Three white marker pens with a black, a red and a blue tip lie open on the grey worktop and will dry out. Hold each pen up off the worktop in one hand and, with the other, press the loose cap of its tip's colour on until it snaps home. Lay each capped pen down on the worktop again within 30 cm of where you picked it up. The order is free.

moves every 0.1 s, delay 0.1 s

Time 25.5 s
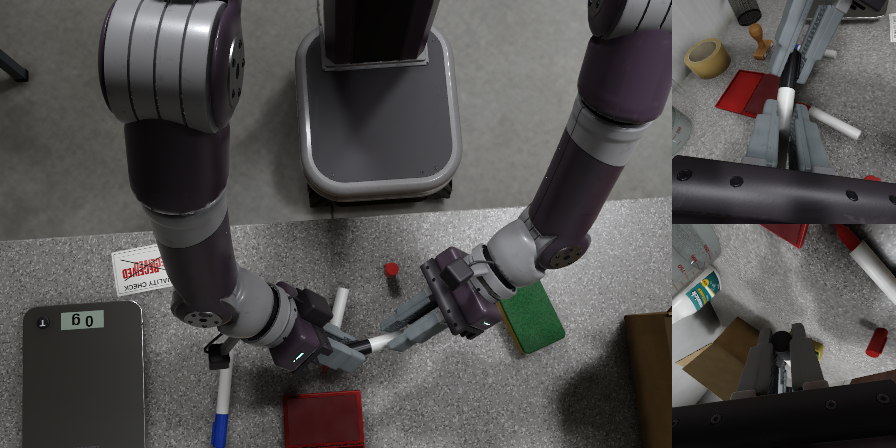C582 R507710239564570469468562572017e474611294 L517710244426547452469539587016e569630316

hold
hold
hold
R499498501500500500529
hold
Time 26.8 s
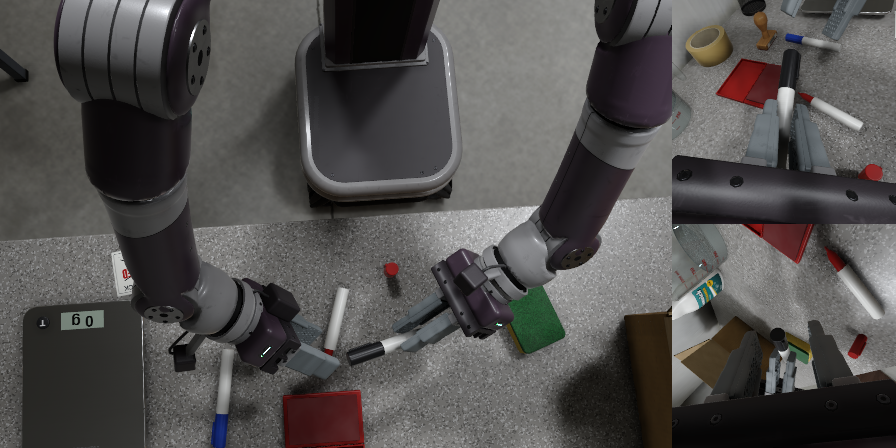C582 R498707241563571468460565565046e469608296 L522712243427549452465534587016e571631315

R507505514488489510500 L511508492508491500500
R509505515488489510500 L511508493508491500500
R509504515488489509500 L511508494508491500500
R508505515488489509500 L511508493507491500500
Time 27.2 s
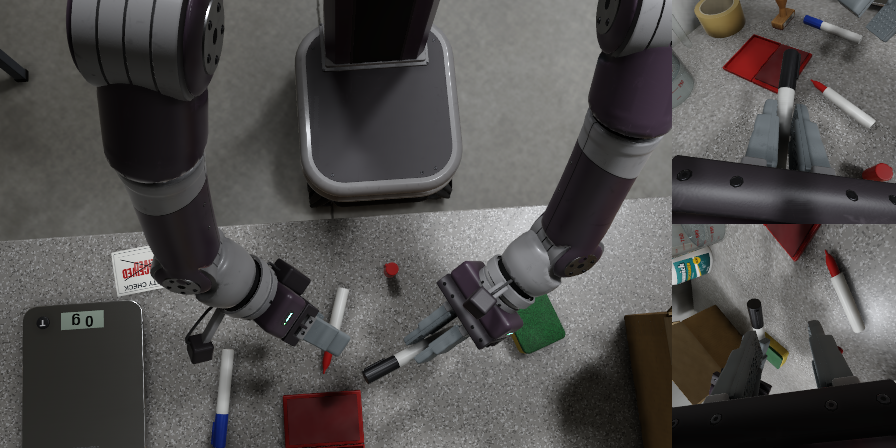C582 R501709247558574465441567545046e472605298 L527716240434555449454524585016e572631313

R508505515488489510500 L510508493507491500500
R508505515488489510500 L510508493508491500500
R508504515488489509500 L511508493508491500500
R508505515488489509500 L511508494508491500500
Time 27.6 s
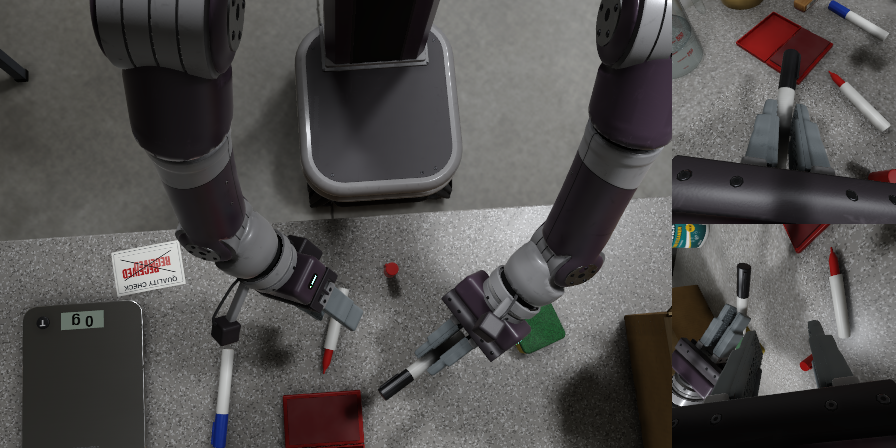C582 R504711253553575461426563522046e475604301 L531720236440561447443514581016e572632311

R508505514488489510500 L510507493507491501500
R508504514488489510500 L510508494507492500500
R508504514488489510500 L510510494507492500500
R509504515488488509500 L508513494507492500500
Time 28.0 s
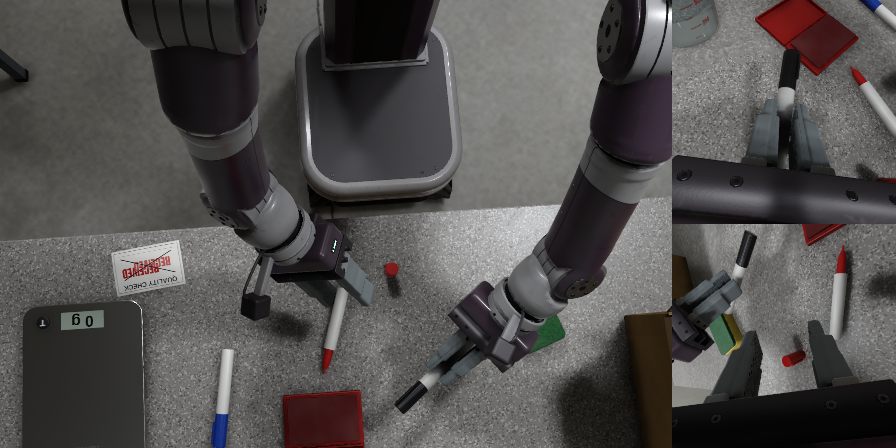C582 R507713258549576456415553498046e479604306 L535724232447566447433505574016e572633308

R508504515488488509500 L505517495505494500500
R508504514488489509500 L502518497
R508505514488489510500 L500518499
R508504514488489510500 L499516500500500500500
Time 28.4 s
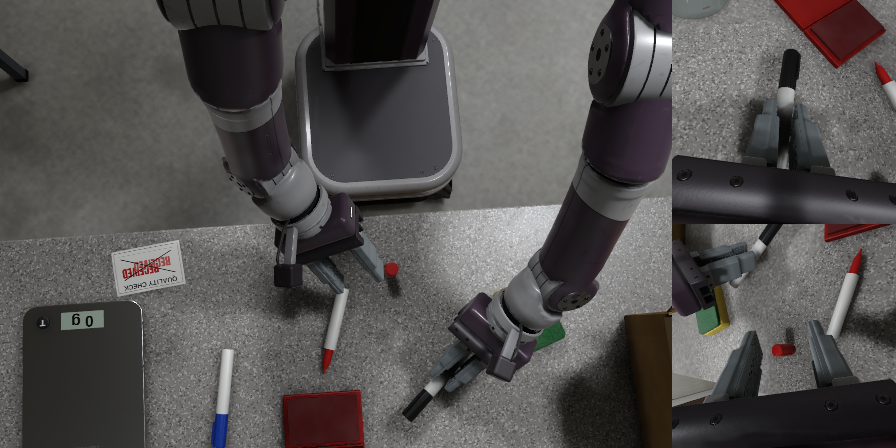C582 R511716264546574451411538475046e483606310 L537732230450570448428500569016e572638304

R509504514488489509500 L499513501
R509504515488489509500 L499509500
R508504515488489509500 L500506501
R508504514488489509500
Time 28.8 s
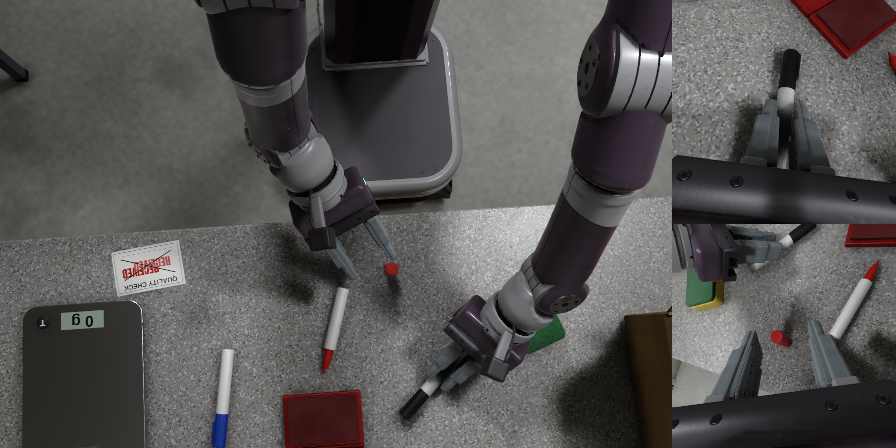C582 R514718270544571446413519455046e487608315 L536738230450570449428500569016e571644304

R508504513489490509500 L500500502500500500520
R507502511491492507500
R504501507495494504500
R502500504498497502500
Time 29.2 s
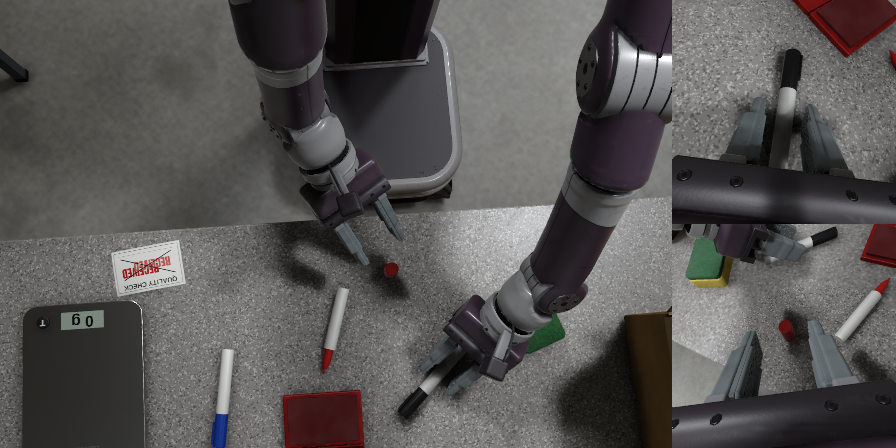C582 R517719275543569441419502442046e490611319 L536738230450570448428500569036e571645304

hold
R500499501
hold
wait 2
L503485504500500500510
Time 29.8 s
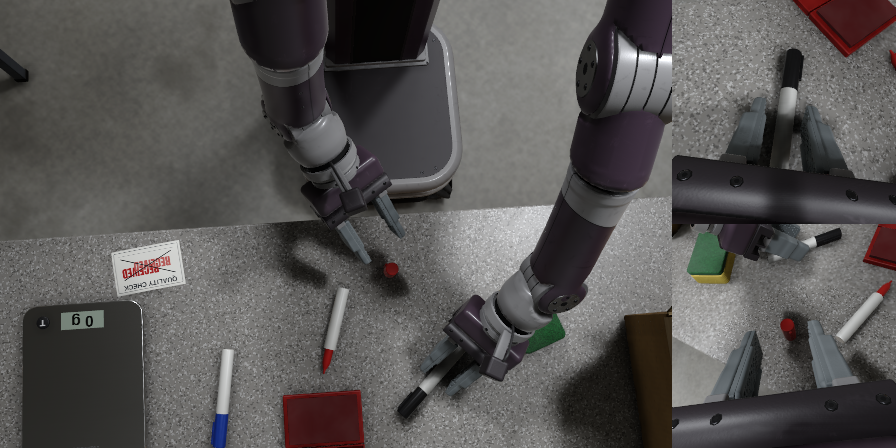C582 R518720275544568441420500440046e491612319 L536738230450570449428500569036e571645304

L506471508
L507462513501499499500
L506461518504497498500
L502467524509495496500
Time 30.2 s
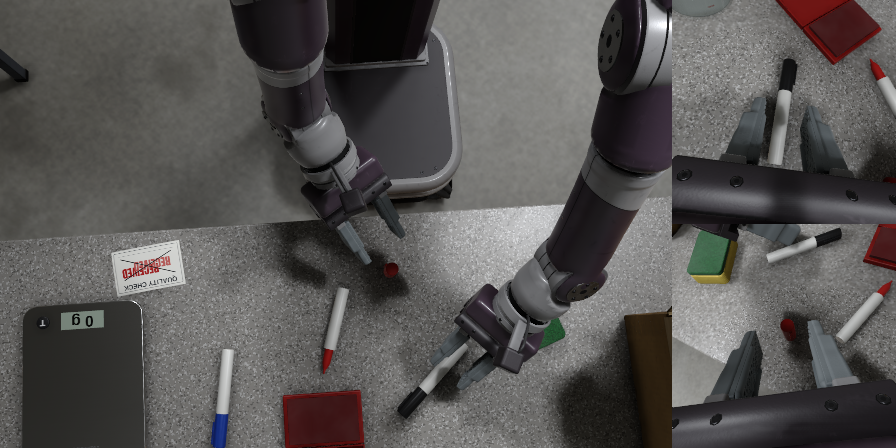C582 R518720275544568442420500440046e491612319 L539726233452571448427500568036e572634306

L499477528513492493500
L499480528512488492500
L500478527508486491500
L501471524503485492500
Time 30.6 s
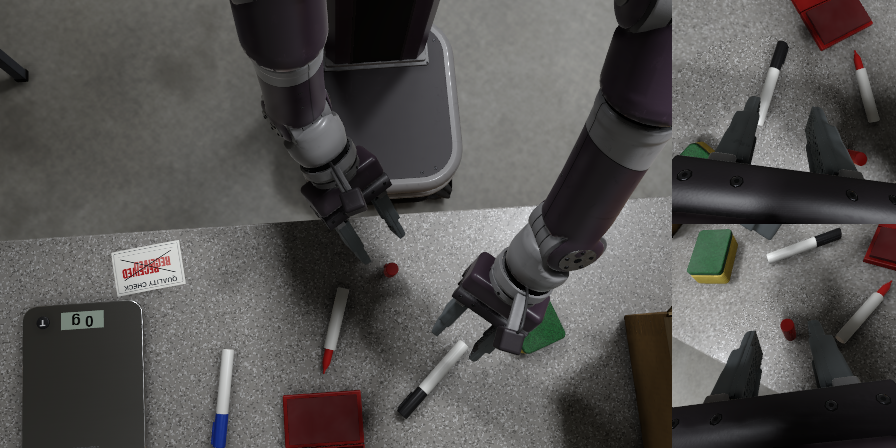C582 R518720275544568442420500440046e491612319 L540716244466582453418498557046e568615310

L501466521498484493500
L499469515495487497500
L497475510494491500500
L496479507494493501500
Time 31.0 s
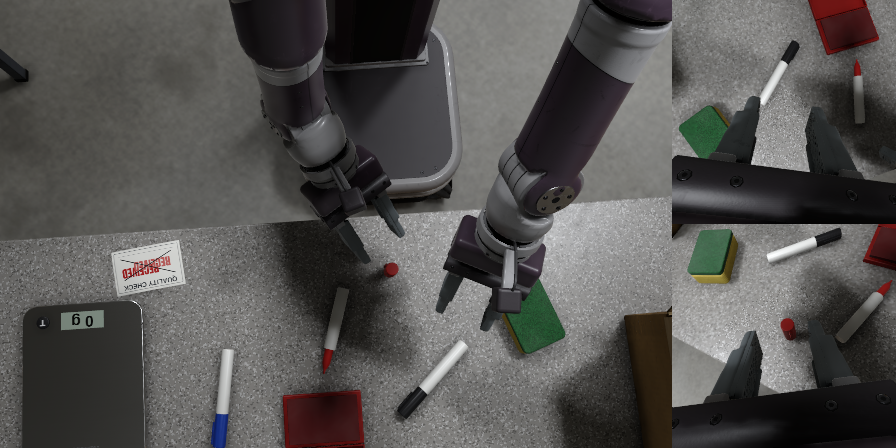C582 R518719275544568441420500440046e491612319 L540703252482581445408506539046e565605326

L496480505494494501500
L495482504494496502500
L494484504494497503500e498490508
L493485505493497503500e498488505
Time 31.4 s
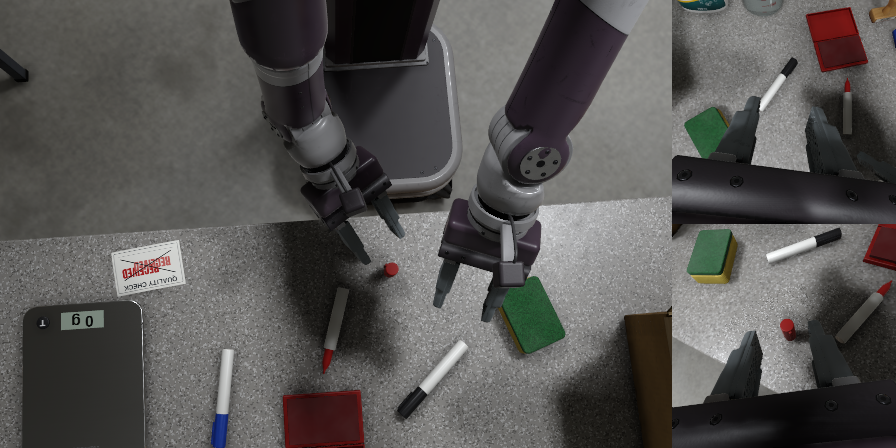C582 R518720275544568442420500440046e491612319 L538695253485576437405507531046e566606338

L491484503493498505500
L490486504493498506500
L490481505493498506500
L490481505493498506500
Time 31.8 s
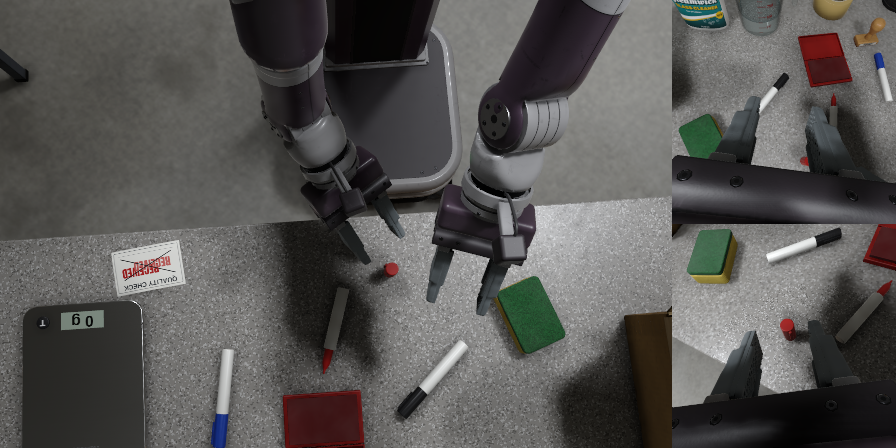C582 R518720275544568442420500440046e491612319 L535688255482568429404503527046e565601340

L493487504495498504500
hold
hold
hold
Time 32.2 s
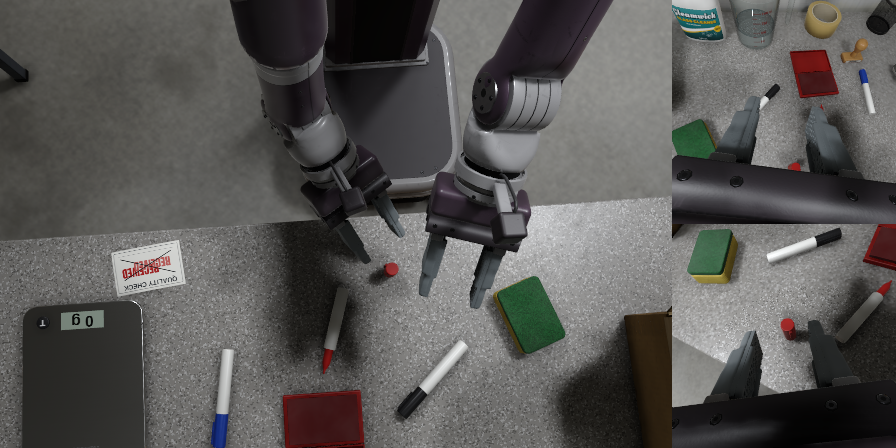C582 R518719275544568441420500440046e491612319 L532684256481563425403500525046e565599343

R503510497500500500494
R507521492
R509526490
R509526490
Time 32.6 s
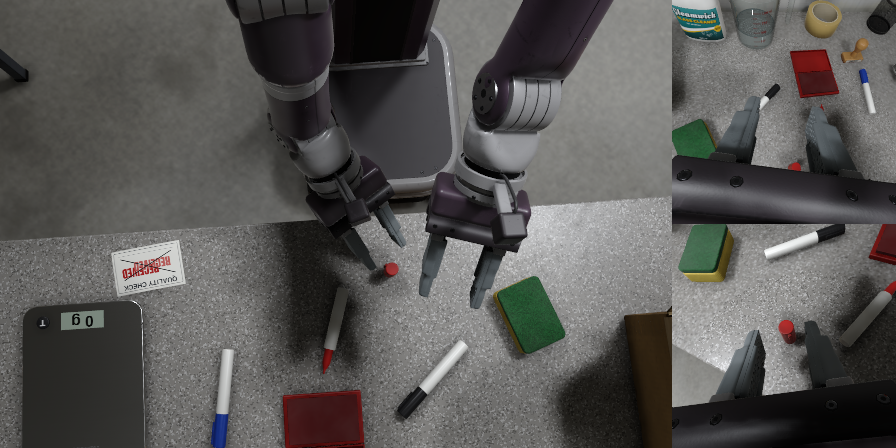C582 R519726272544568442420500440040e492617317 L532684256481563425403500525046e565599343

R507522491
R506516493
R506511495
R505509496
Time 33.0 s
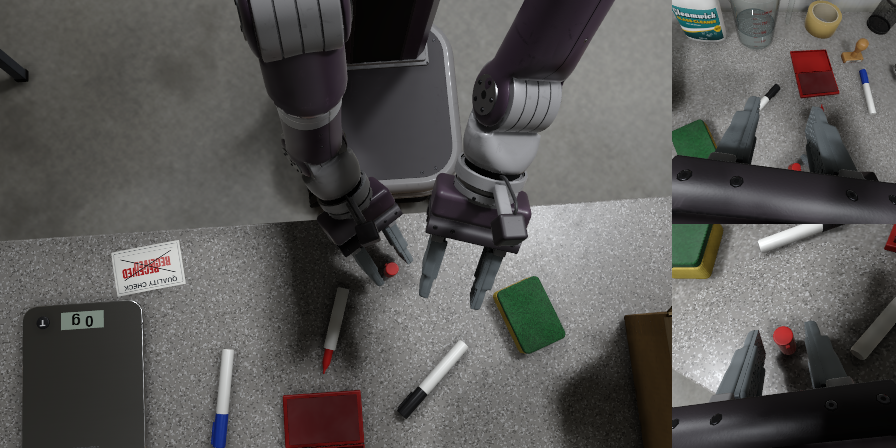C582 R522735268544568442420500440040e494626314 L532684256481563425403500525046e565599343

R503505498 L500499501
R501502500
hold
R500499501500500500460
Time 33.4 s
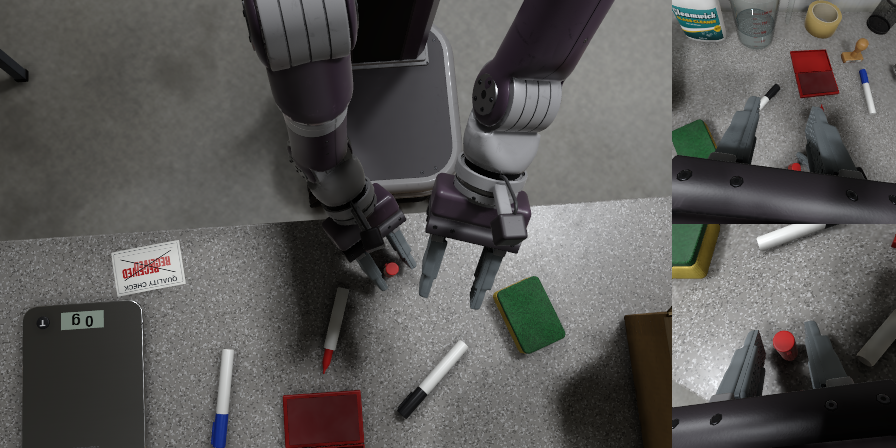C582 R524737266544568442420500440040e495629313 L532684256481563425403500525046e565599343

hold
hold
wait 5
R499499500
hold
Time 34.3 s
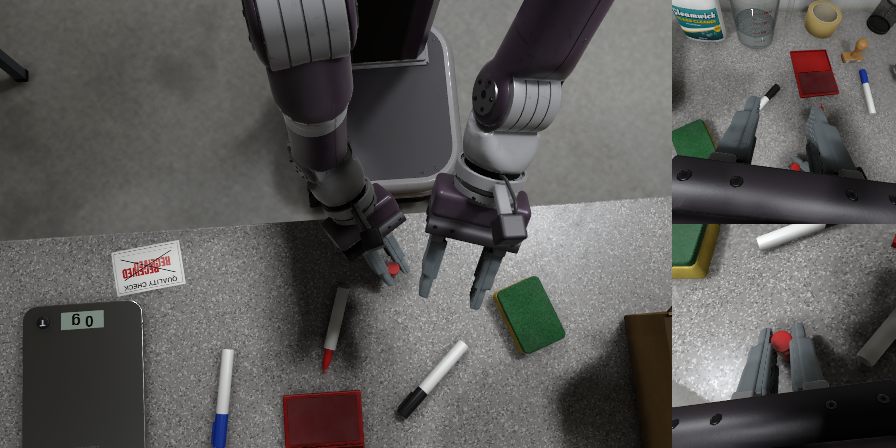C582 R524737266544569442420500440017e495629313 L532684256481563425403500525046e565599343

hold
hold
R499486502
R498473503500501499500
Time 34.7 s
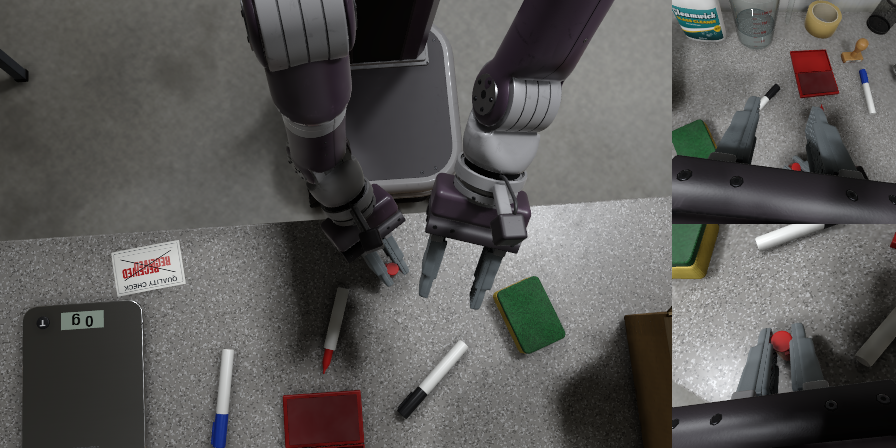C582 R523736266544569442420501440017e495629313 L532684256481563425403500525046e565599343

R493465502503503497500
R488465499506505495500
R485474495508508494500
R482485492510510492500
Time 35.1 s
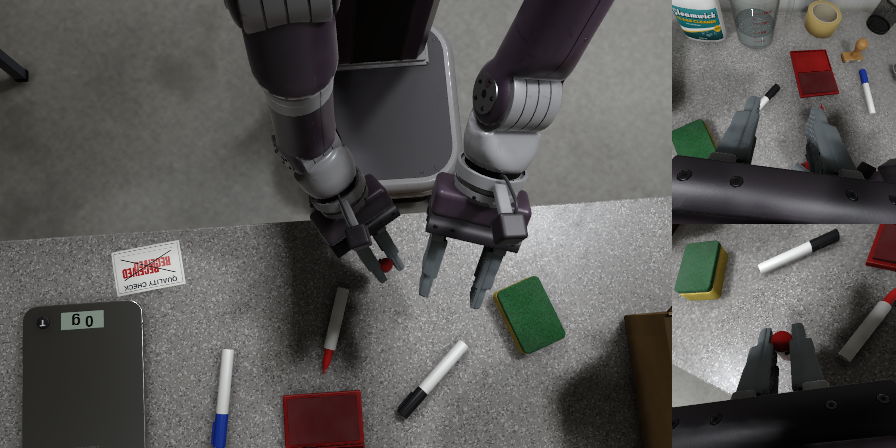C582 R519722266544569443416508446017e492616315 L532684256480563425403500525046e565599343

R481490491511510491500
R481491492512511492500
R481490493512511492500
R482490493511510491500
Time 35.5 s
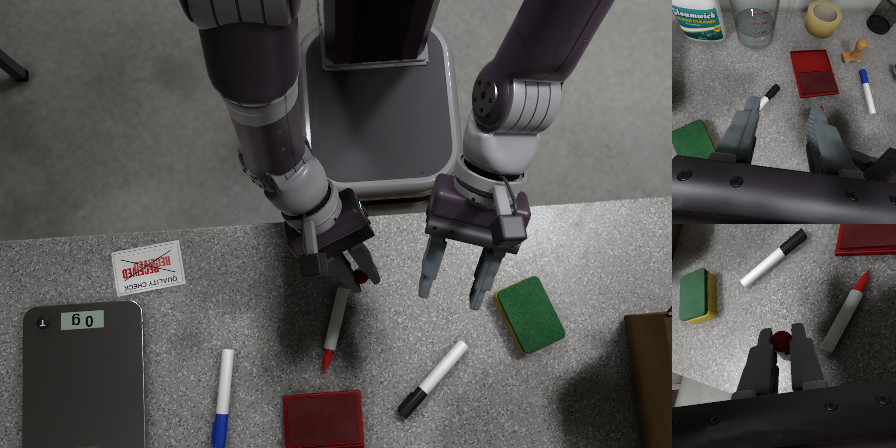C582 R511718263544573448411527463017e486610312 L532684255481563425403500525046e565599343

R482490493511511491500
R482491492511511492500e492494496 L499501501e498499496
R482491492511510492500e494497501 L492511500e491502488
R482490492511510491500e492498503 L483521500e483508480
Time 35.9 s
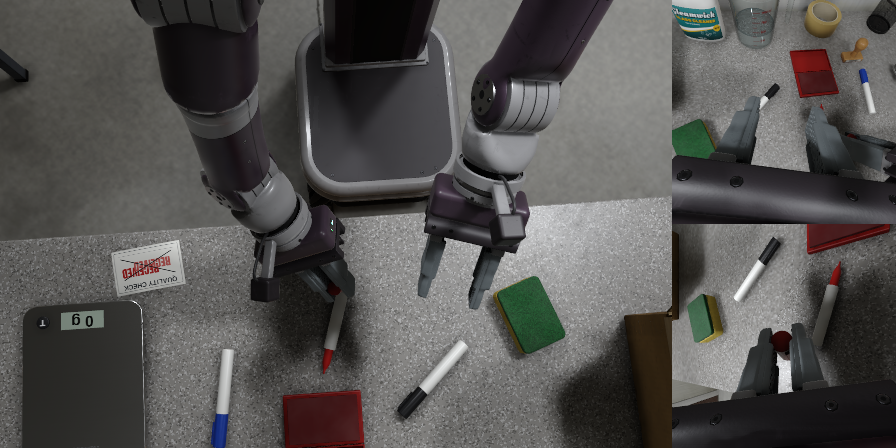C582 R503714259546575453411543483017e479606310 L532685255481563425403500525046e565598343

R482490492511511491500 L474532499e477518477
R481490492511511491500 L469538499e474528479
R481490492511511491500 L467541499
R483491493511511491500 L467540500
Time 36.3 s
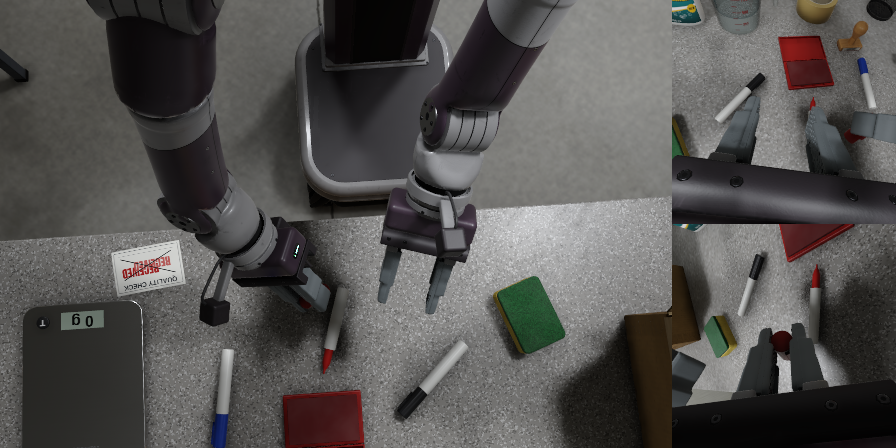C582 R495710255549576457417556505017e473603309 L520700255481564425403500525046e555606334

R484490493511510492500 L468540501
R484490494511510492500 L469538501
R486491495509509493500 L474532500
R490494496507506495500 L480524500
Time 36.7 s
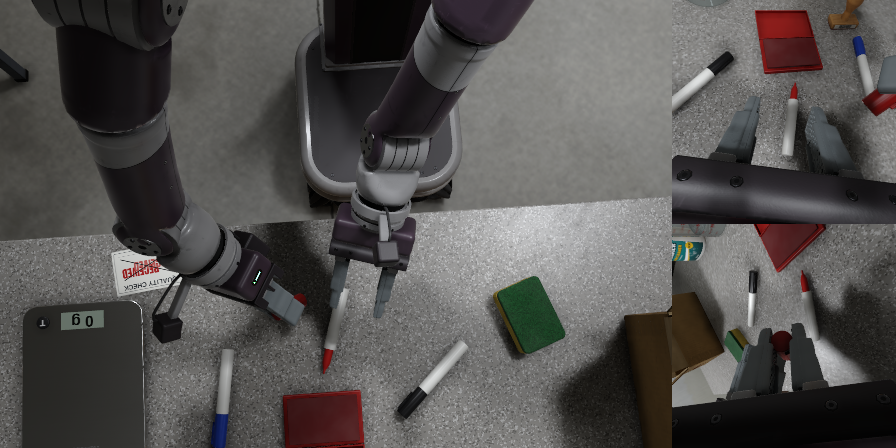C582 R487706252552576462427563527017e467601306 L506717254481564425403501525046e544622328

R496496498 L490512501
R500497500501501499500 L498503502
hold
hold
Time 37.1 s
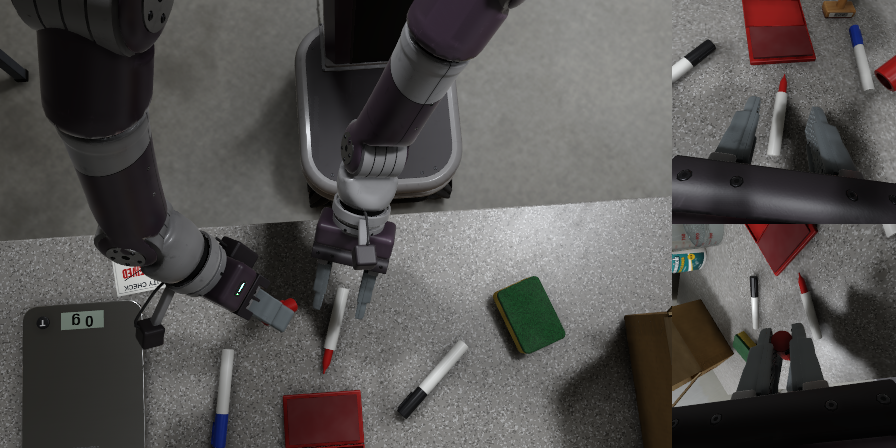C582 R485705251554576463431565533017e464601305 L502722254481564425403500525046e540629327

hold
hold
L500499500
L501499500
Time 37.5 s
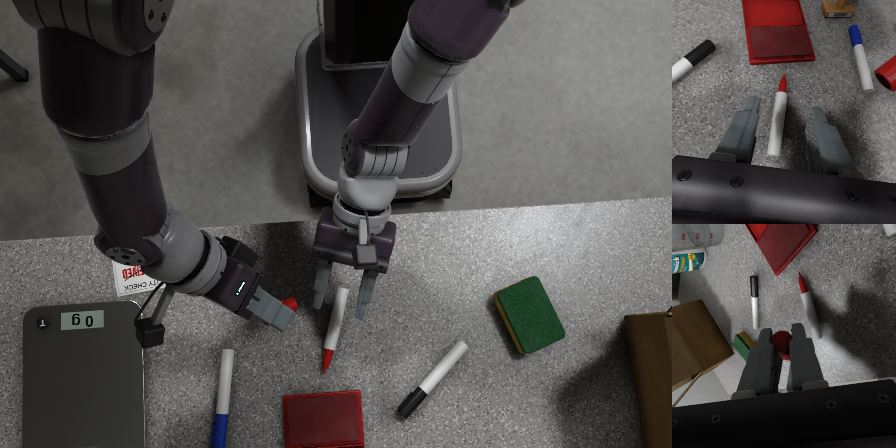C582 R485705251554576463431565533017e464601305 L502722254481563425403500525046e540629327

hold
hold
hold
L499511494500500500494
L498524487
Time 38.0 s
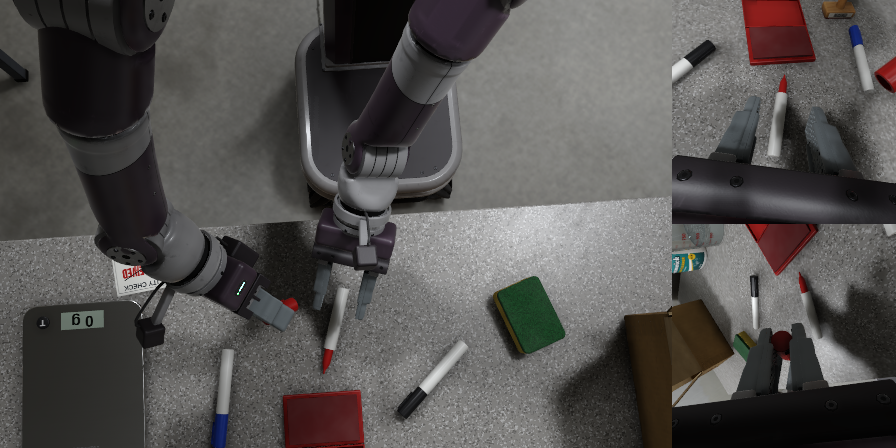C582 R485705251554576463431565533017e464601305 L502722254481563425403500525046e540629327

L498528485
L499525489
L499521493
L500516496
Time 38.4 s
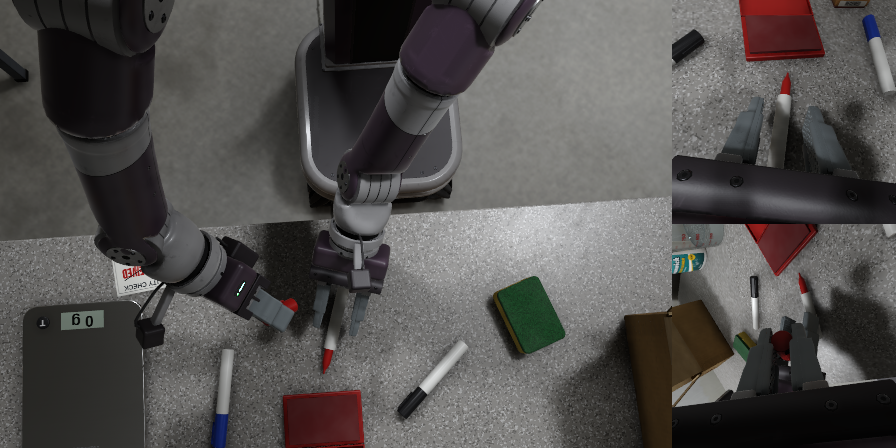C582 R485705251554576463431565533017e464601305 L501733248481564425403500525040e539641323

R501499502 L501508499
hold
L500499501
L500499501500500500460
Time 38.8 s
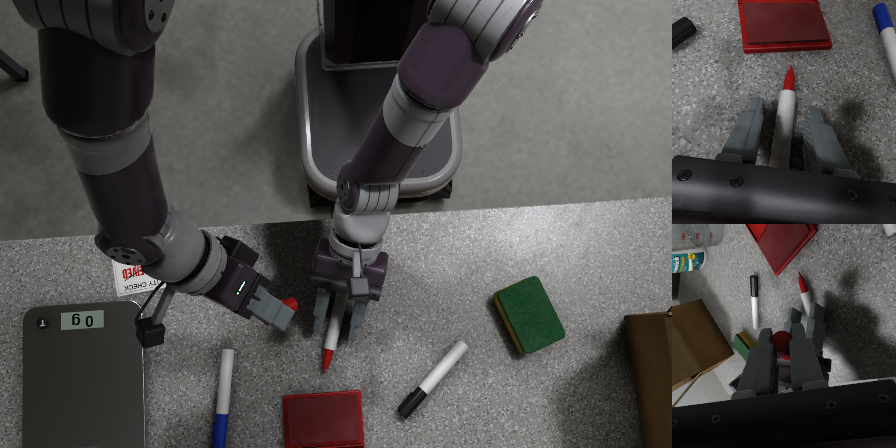C582 R485705251554576463431565533017e464601305 L501738247481564425403500525040e539646322

hold
hold
hold
hold
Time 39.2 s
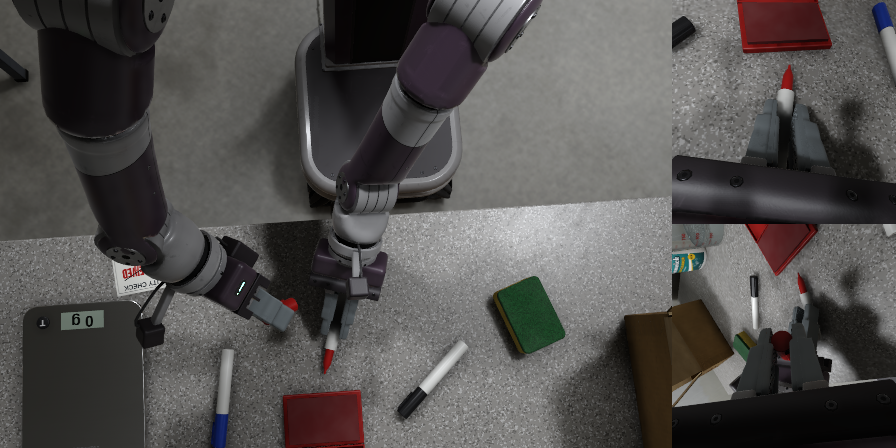C582 R485705251554576463431565533017e464601305 L500738247481564425403500525015e538646322

hold
L501485503
L503471504499501500500
L508463507497505499500
L514464510495509498500
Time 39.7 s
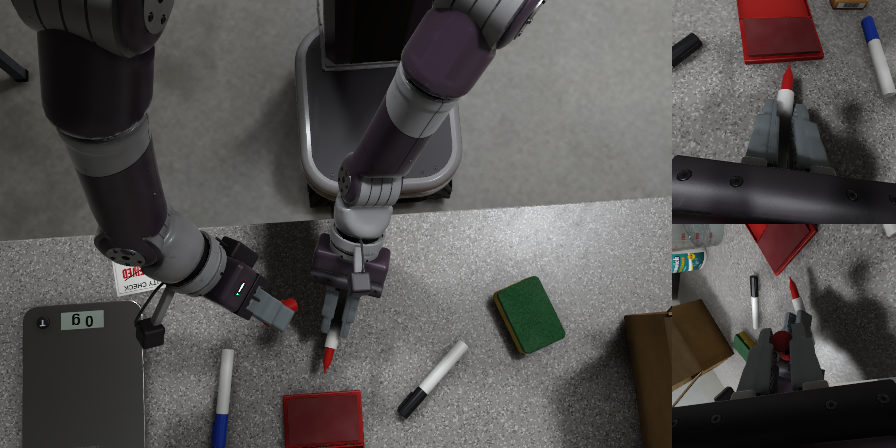C582 R485705251554576463431565533017e464601305 L501730248480563425404501527015e539640323

L518473511493512497500
L521484511492514496500
Re500501501 L522489511492516495500e523491505
R502499501500501500500 L522490511491516495500
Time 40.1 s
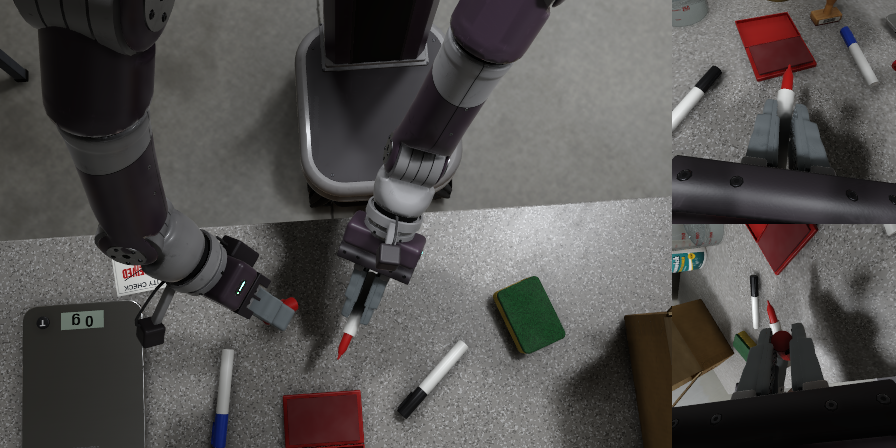C582 R485705251554576463431565533017e464601305 L509720252468556424411509544015e548631328

R507501501503502498500 L521490513491516496500
R514503502508504496500 L521490514492516496500
R520503502511505493500 L521490513492516496500
R523504502513506492500 L522490513491516496500
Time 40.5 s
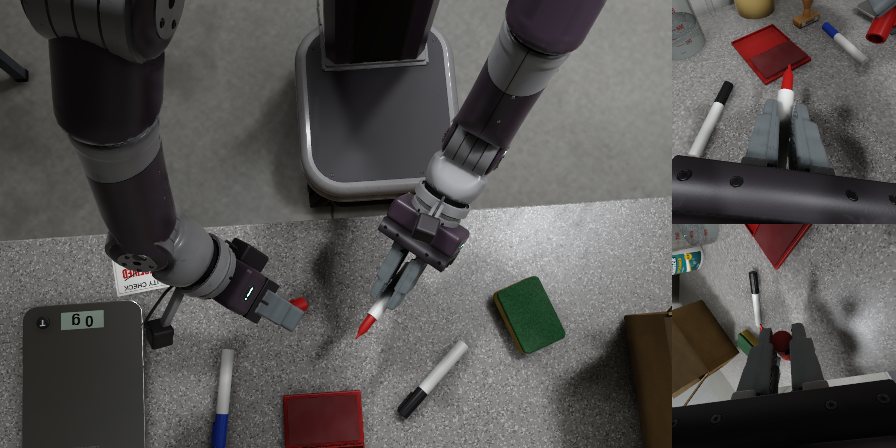C582 R489706251556576467436565541017e465602304 L518716257454549426424521562015e558627329

R525505502514507491500 L521490513491517496500
R526505503515507491500 L521490514492517496500
R527505505514507491500 L521490514492517496500
R529505506513507492500 L521490514492516497500
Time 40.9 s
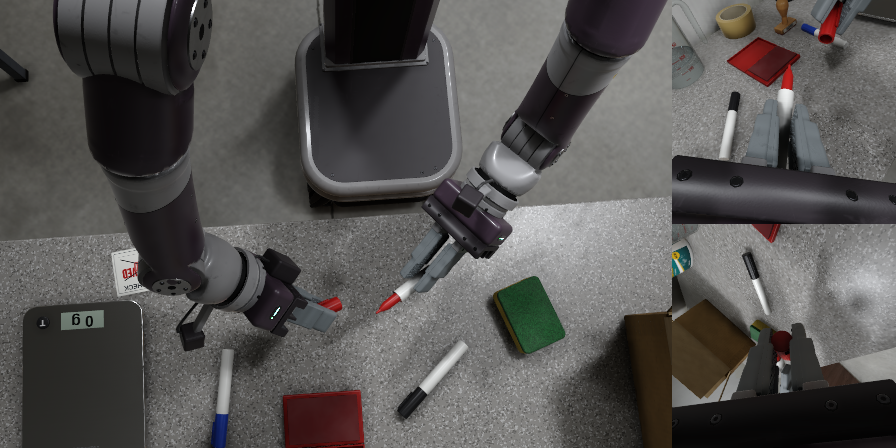C582 R500709252563574477449561561017e469605300 L527712262440544433442534574015e568624328

R530505508509504494500 L518492513493513497500
R527505509504502496500 L513494510494510498500
R516502507501501498500 L507496506497506499500
R505500504
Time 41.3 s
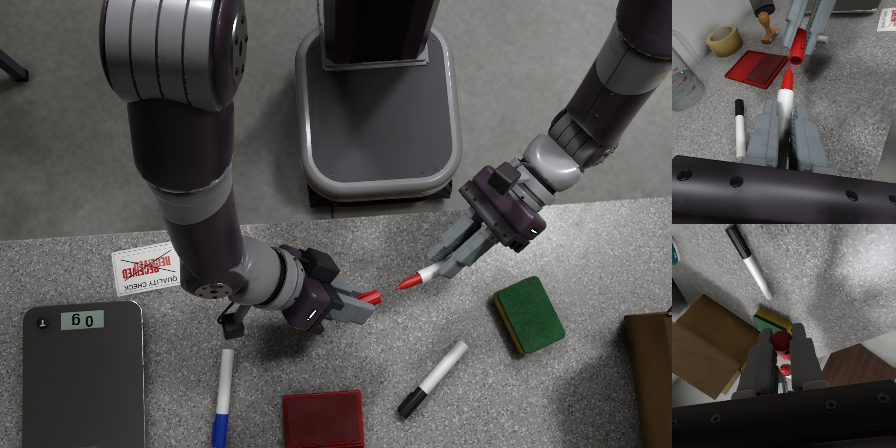C582 R512712255568571482458558570017e475609297 L534709266430540441457543579015e576622327

R500499501500500500500 Le501493474
R499499501
hold
Le501493474
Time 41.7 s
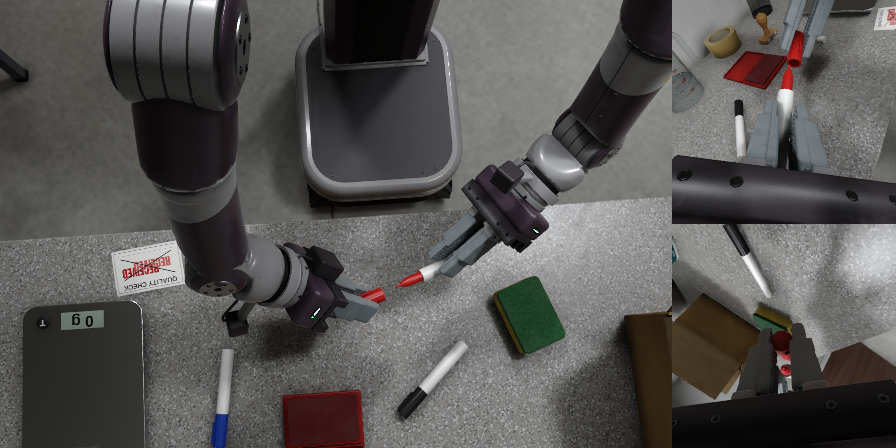C582 R512711255568571482458558570017e476609297 L534709266430540441458543580015e577622326

hold
hold
R502495502
R504492503
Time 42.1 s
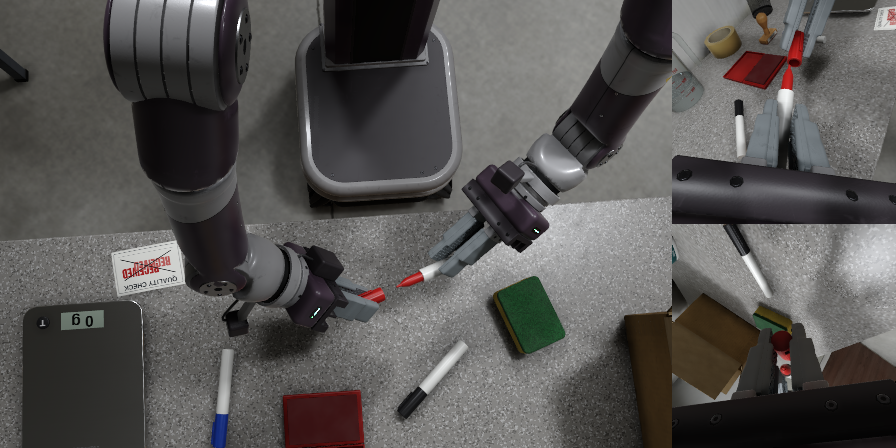C582 R512711255568571482458558570017e476609297 L534709266430540441458543580015e577622326

R506491504
R508492504
R509495505
R510499506
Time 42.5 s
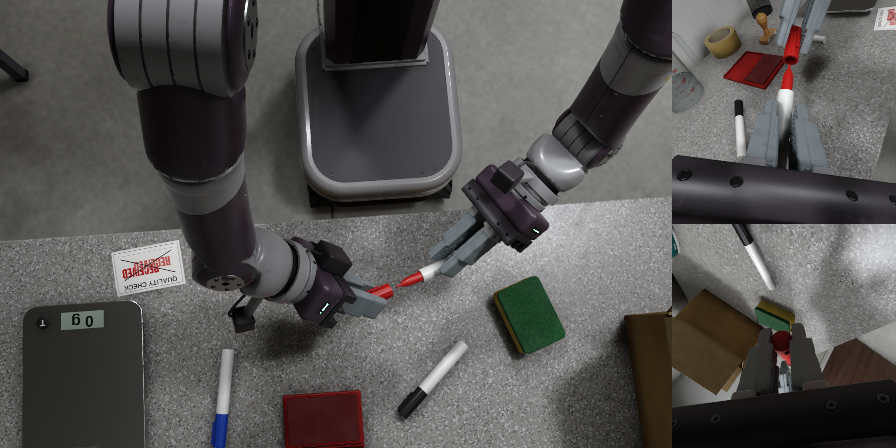C582 R515708256567572482458558570017e477606298 L534709266430540441458543580015e577622326

R513501506
R515502507
R515503508
R515503508
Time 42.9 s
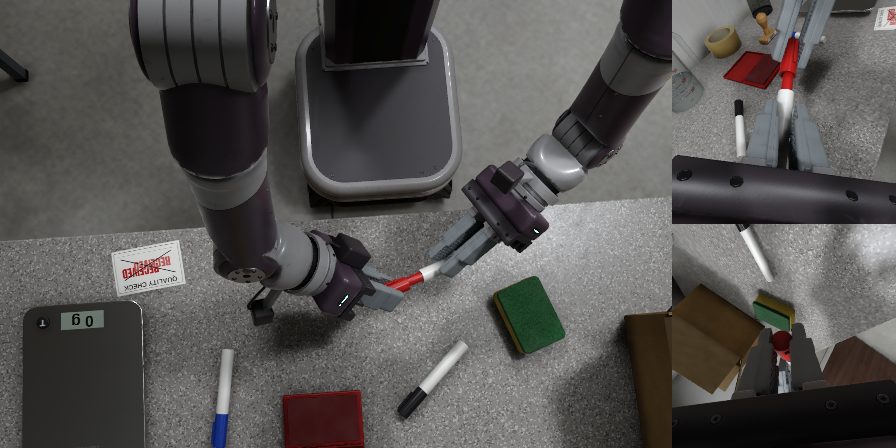C582 R520709258567572482458558570017e481605299 L534709266430540441458543580015e577622326

R513502507
R511501506
R510501506 L500499501499501500500
R510501506
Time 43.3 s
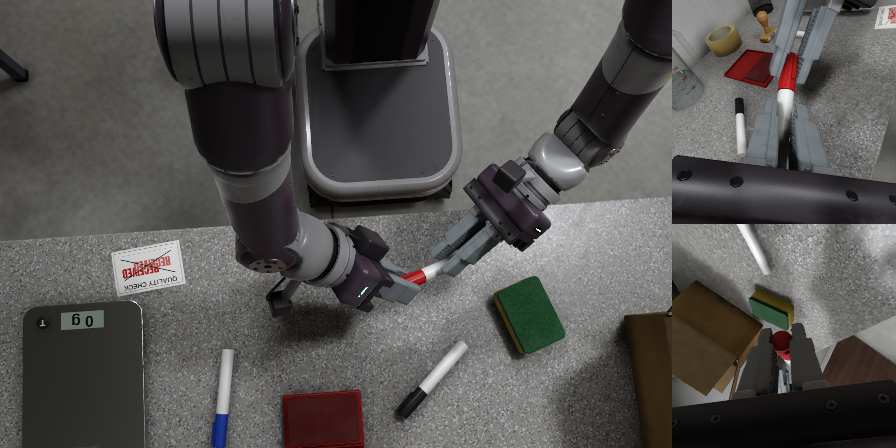C582 R525710260567572481458558570017e485605299 L535709267430541441458543580015e577622327

R508501505 L496498499
hold
hold
R501499501501499498500
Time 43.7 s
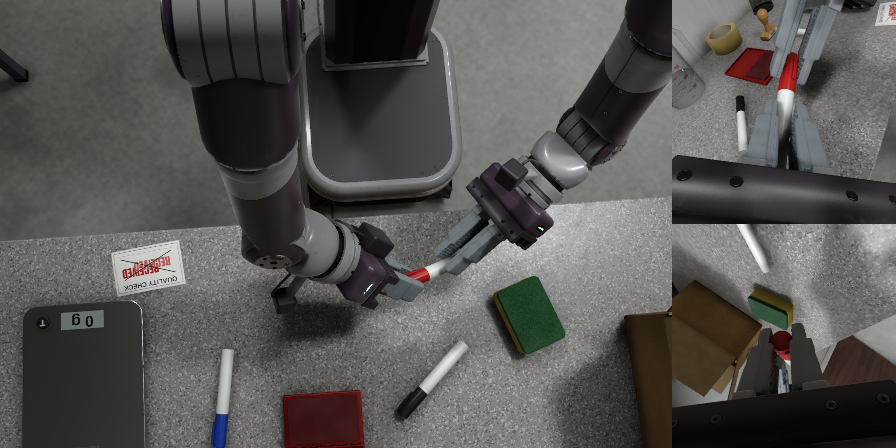C582 R526710261566572481458557570017e486605300 L535709267431541441458543580015e577622327

R497498499
R495498499
R495498499
hold
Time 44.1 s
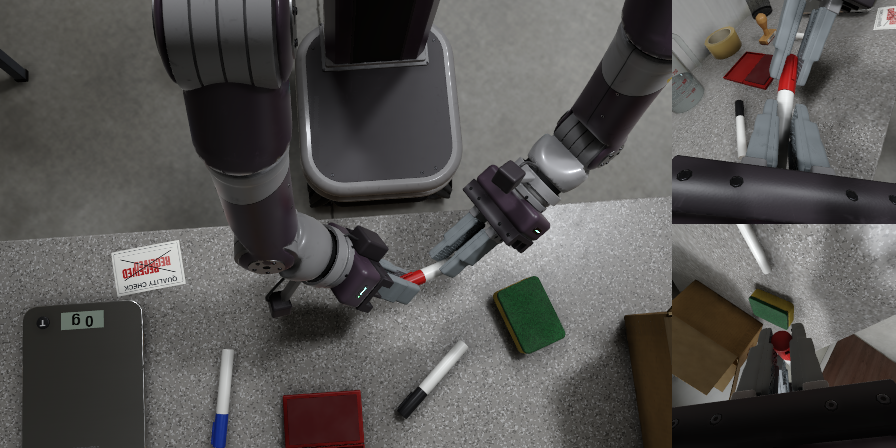C582 R524710260568571482458557570017e485605299 L534709266429540441458544580015e577622326

hold
hold
R498498501500500500529
hold
hold
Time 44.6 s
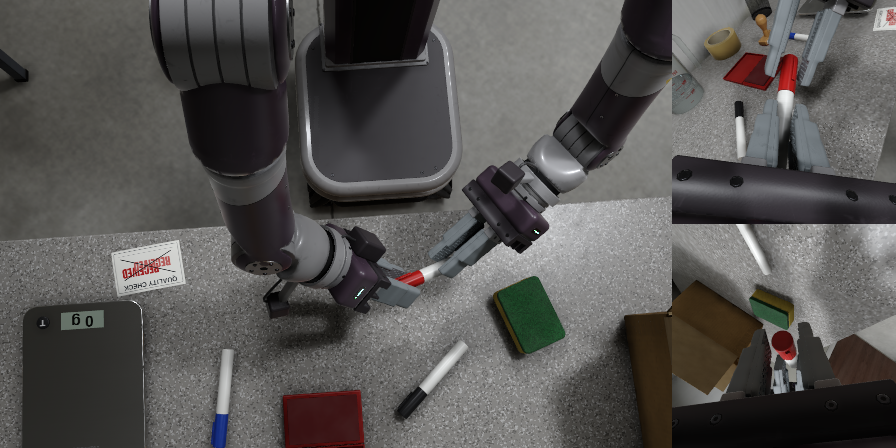C582 R524710260568571482458557570043e484606299 L534709266429540441458543580015e577622326

hold
R494496499 L506500500500498499500
R482490497e496499501 L517501499500496497500e506495495
R471486496497498502500e491497504 L523501494499493493500e506491492
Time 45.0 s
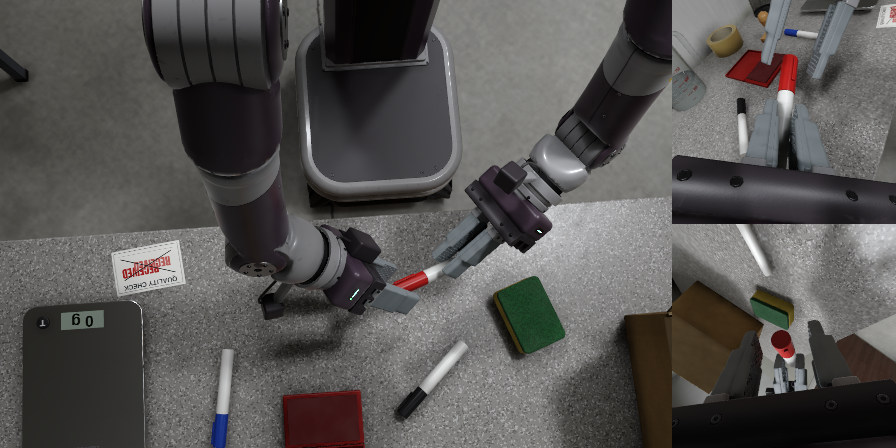C582 R521709259568571482458557570046e483605299 L536709266431541440457544579015e577622326

R465485497493495504500e489495506 L524500486498489490500e500489492
R464487498490492506500 L524499480498487488500
R467490500488490508500 L524498478498486487500
R471492501487490509500 L524498478498485486500
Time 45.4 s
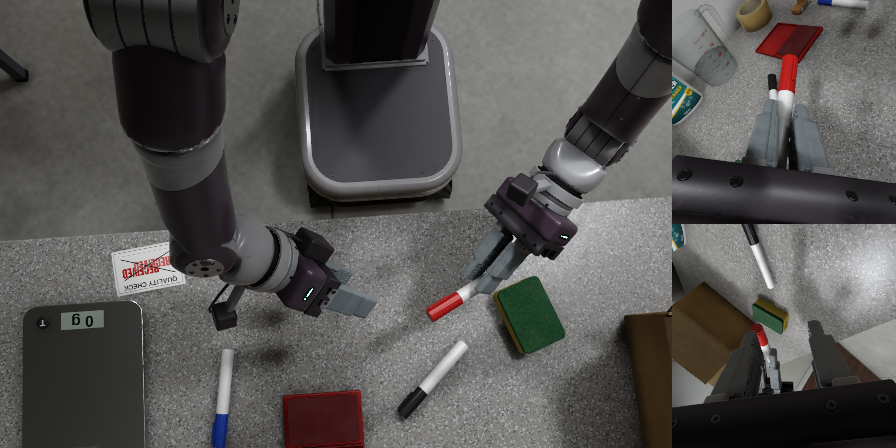C582 R507703258565574480449562560046e475601303 L546709259447548430453553571015e578618324

R472492500487490509500 L525499480498485486500
R472493500487489509500 L525500483500485487500
R473493501487489509500 L524502487503485487500
R475493501488490508500 L521505492506485488500
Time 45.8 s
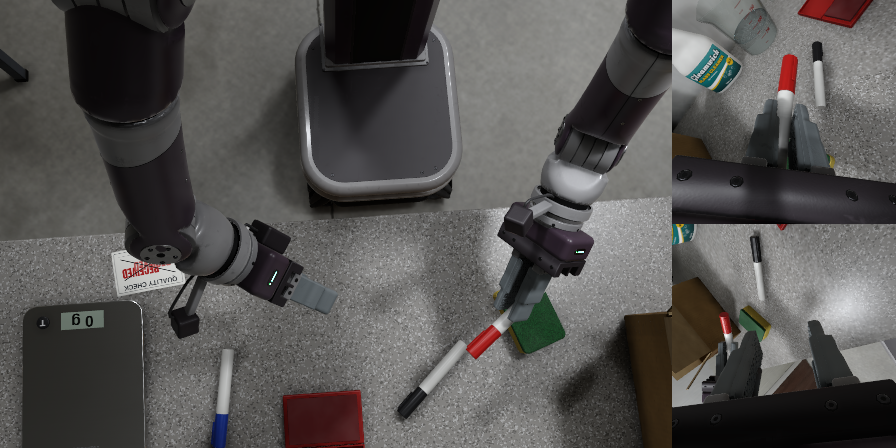C582 R495700258558577474433564538046e470597307 L556710250474554420450563560015e575616325

R480494501491493506500 L519508499508486490500
R487496500494496504500 L515510504510486491500
R496498500498498502500 L511512507513487493500
R500499501500499501500 L503516512515488496500
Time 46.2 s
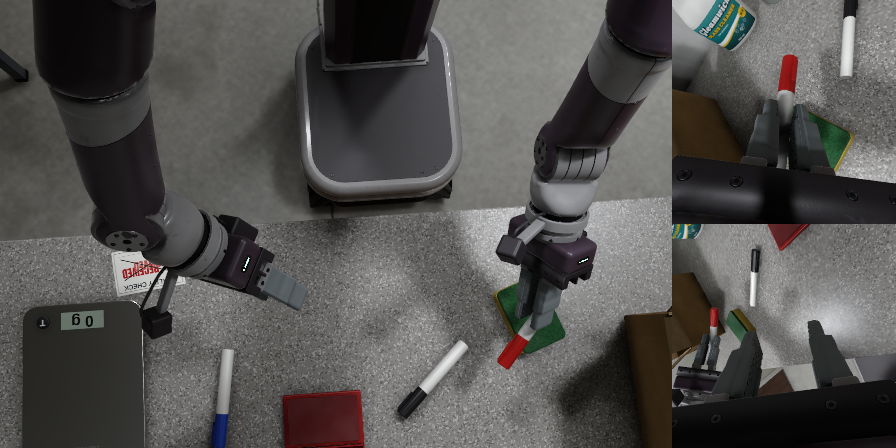C582 R487698258555578470425562524046e466594310 L564714249498566425448564557015e571615324

L492519515516490500500
L480520518516493504500
L471519518516495508500
L463517516514497512500
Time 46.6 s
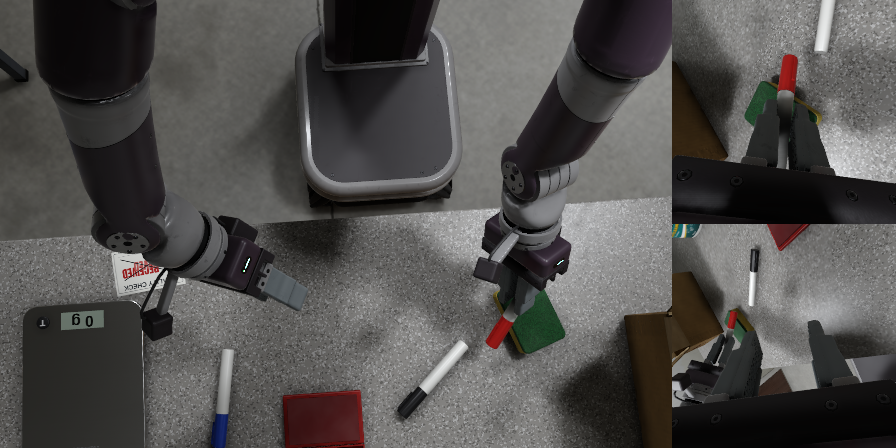C582 R487698258555579471424561524046e466594310 L559722255506582443440549563015e565613319

L454515512511498516500e487508495
Re498498495 L449512507507499518500
L447509502503501519500
L448503496500501519500
